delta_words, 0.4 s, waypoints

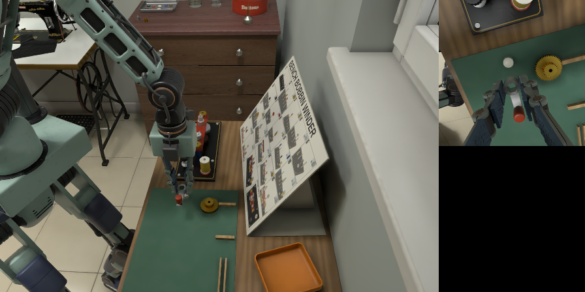R -121 635 559, 0 100 -4, 100 0 -7, 23. Base. Camera 1512, -3 67 74, 100 4 0

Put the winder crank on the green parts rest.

R left 4 down 48 near 29 tipnear 1 close 23 B500500500
